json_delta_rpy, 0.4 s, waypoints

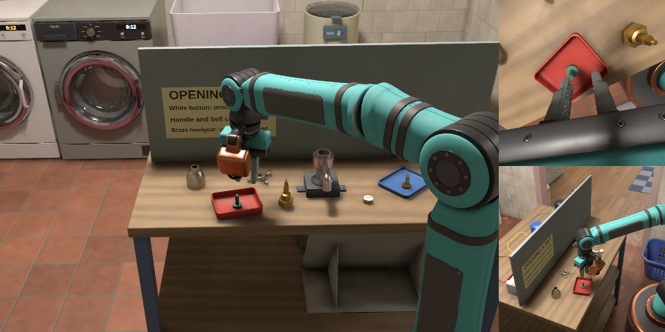R 611 128 938, 0 0 -100, -66 -75 0, 28. Camera -413 582 1646, 78 -35 -52, -42 -91 -2

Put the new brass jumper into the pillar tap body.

{"arm": {"position": {"x": -37.8, "y": -147.2, "z": 44.5}, "rotation": {"roll": 0.0, "pitch": 0.0, "yaw": -1.3}}}
